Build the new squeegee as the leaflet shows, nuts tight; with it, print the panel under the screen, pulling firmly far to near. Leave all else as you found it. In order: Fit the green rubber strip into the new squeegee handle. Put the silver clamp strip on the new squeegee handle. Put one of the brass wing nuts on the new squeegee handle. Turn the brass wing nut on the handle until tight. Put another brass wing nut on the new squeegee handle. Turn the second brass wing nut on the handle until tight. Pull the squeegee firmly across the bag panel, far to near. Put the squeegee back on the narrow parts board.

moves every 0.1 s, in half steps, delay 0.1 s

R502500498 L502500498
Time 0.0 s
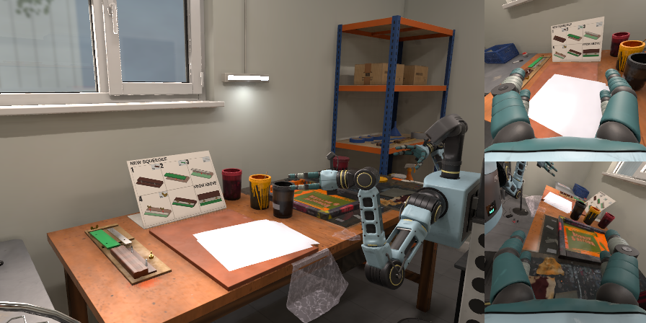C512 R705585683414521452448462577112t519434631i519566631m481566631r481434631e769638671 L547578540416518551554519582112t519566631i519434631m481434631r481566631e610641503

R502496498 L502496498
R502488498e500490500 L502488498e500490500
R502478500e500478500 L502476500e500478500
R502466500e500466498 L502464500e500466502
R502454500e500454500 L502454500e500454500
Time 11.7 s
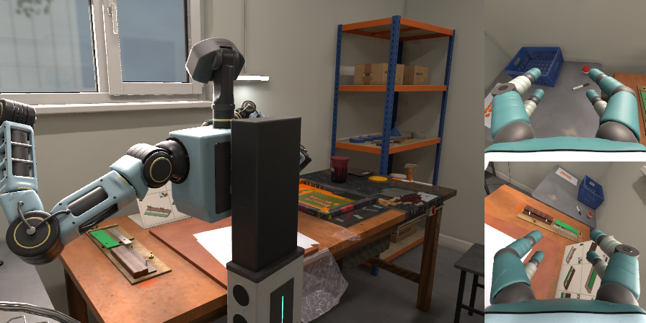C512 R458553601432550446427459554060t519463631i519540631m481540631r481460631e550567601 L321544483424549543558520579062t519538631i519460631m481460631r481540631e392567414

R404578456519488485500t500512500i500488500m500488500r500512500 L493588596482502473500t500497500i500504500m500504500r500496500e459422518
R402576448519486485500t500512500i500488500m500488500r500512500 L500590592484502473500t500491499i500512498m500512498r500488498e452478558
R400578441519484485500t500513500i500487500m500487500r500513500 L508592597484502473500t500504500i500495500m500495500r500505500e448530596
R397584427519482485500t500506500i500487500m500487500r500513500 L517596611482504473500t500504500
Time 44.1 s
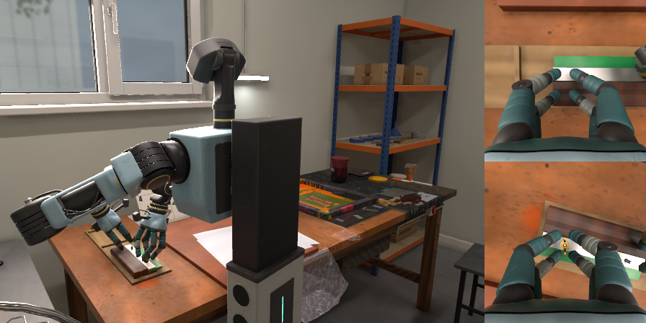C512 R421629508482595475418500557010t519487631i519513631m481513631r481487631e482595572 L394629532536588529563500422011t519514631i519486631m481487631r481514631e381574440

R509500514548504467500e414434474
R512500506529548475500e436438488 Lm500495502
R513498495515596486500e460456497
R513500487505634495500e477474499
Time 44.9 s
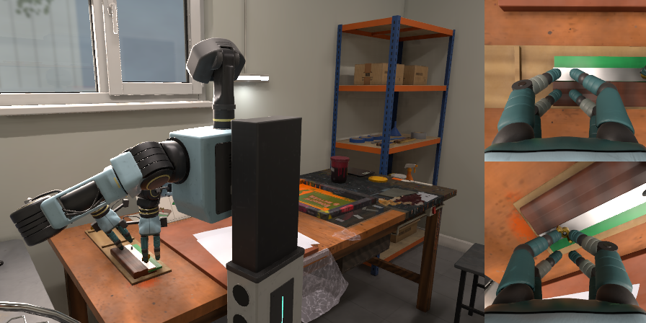C512 R425630507500600500499500600010t518487631i519513631m481513631r481487631e469584568 L394629532536588530563500422011t519514631i519486631m481487631r481514631e381574440

R489500478500660500500e489498480
R485500481500660500500e491500479
R482500484500660500500e491500479 Lm500494502
R477500491500660500500i500499499e490496484
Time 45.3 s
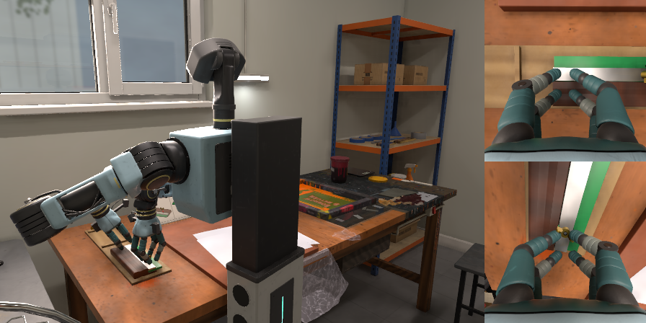C512 R423630504501600500577499563011t518487631i519514632m481513631r481487631e467584564 L394629532536588530563500422011t519514631i519486631m481487631r481514631e381574440

R476500495500660500500e494498483 Lm500493502
R476500501500660502500e493494489
R477500505500658502500e498502490
R478500511500658502500t501501500e497498497
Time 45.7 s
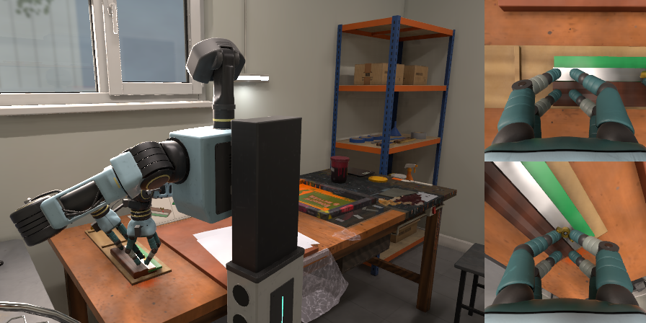C512 R419630503500600500598500479011t518487631i519514631m481513631r481487631e466583562 L394629532536588530563500422011t519514631i519486631m481487631r481514631e381574440

R481500515500650500500i500498499e502504498
R487500513500610500500
R494500508500562500500 Lm500493502
R498500502500526500500t500501500
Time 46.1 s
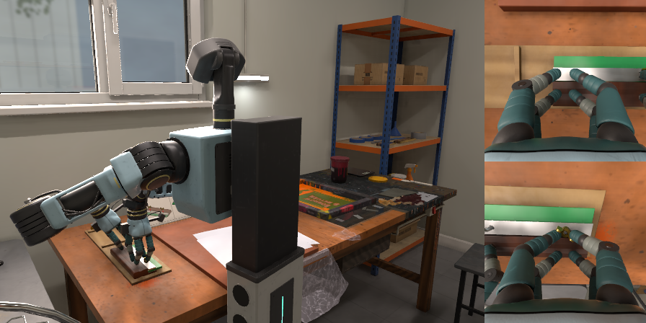C512 R416630505500600500557500418011t519487631i519514631m481513631r481487631e466584562 L394629532536588530563500422011t519514631i519486631m481486631r481514631e381574440

Ri500497500
R500500500
hold
Lm500493502r500505502
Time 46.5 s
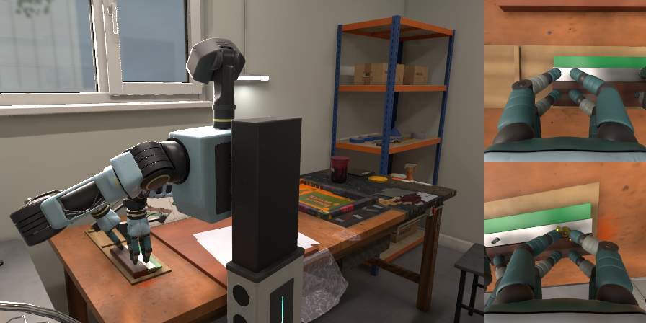C512 R416630505500600500551500414010t519487631i519513631m481513631r481487631e466584562 L394629532536588529563500422011t519514631i519486631m481486631r481514631e381574440

R502500500500488500500
R507496494500446500500t499501499
R512494489500398500500i500498499 Lm500492502
R516488488500364500500
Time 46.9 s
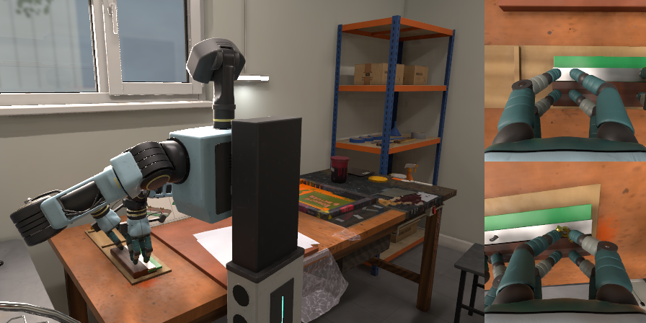C512 R417630504500600500559500419009t519487631i519513631m481513631r481487631e466583562 L394629532536588530563500422011t519514631i519486631m481486631r481514631e381574440

R521486491500348500500i500500499
R524484497500344500500t500499501i500501501
R527486500500342498500i500502501e491468525 Lr500506503
R526490506500342498500 Lm500492503
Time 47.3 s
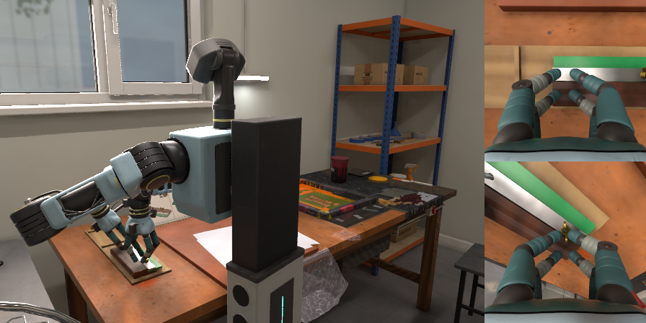C512 R420627503500600500600500496009t518487631i519512631m481513631r481487631e463576566 L394629532536588530563500422011t519514631i519486631m481486631r481513631e381574440

R523494511500342498500
R520498516500342498500
R517498519500342498500
R514500524500340500500
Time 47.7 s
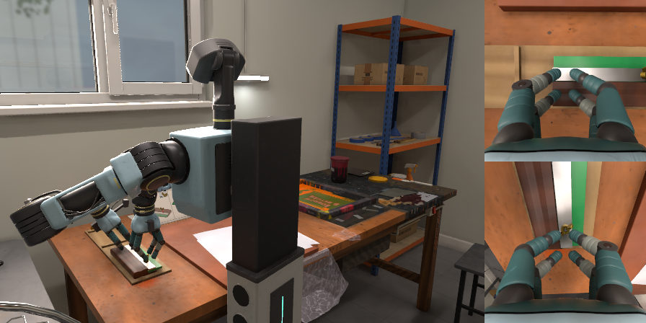C512 R424626504500600501566500575010t518487632i519513631m481513631r481487631e462570570 L394629532536588529563500422011t519514631i519486631m481486631r481513631e381574440

R508500525500340500500e502470528
R502500526500340498500
R496504526500342498500 Lm500492503r500507503
R491516525500342498500
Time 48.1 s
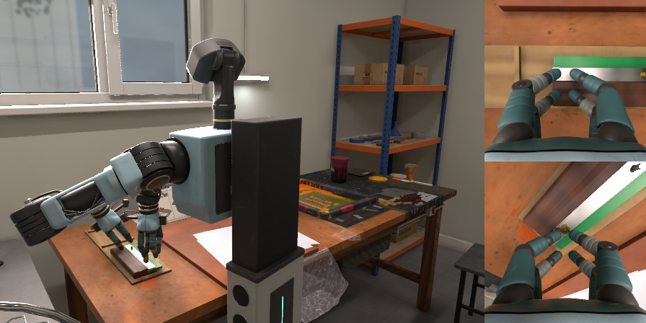C512 R425626508500600501482499598010t518487632i519513631m481513631r481487631e462565574 L394629532536588529563500422011t519514631i519486631m481486631r481514631e381574440

R488524519500364500500
R495520507500450500500
R505512495500544500500
R511504485498612500500e506530492
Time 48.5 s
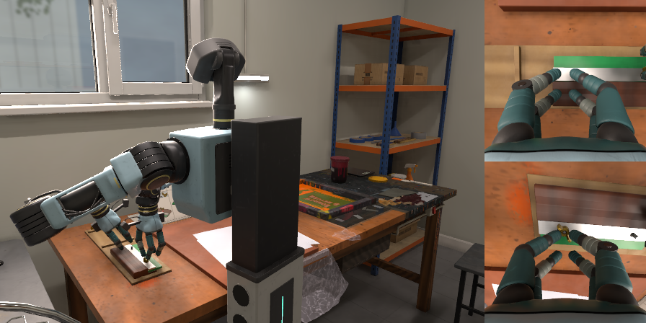C512 R423629511500600501431499572010t518487632i519513631m481513631r481487631e462564575 L394629532536588529563500422011t519514631i519486631m481486631r481514631e381574440

R512502479498644500500e508538488
R505500476500654500500
R501500475500658500500t501501499
R495500477500660500500i500499499 Lm500491503r500507503
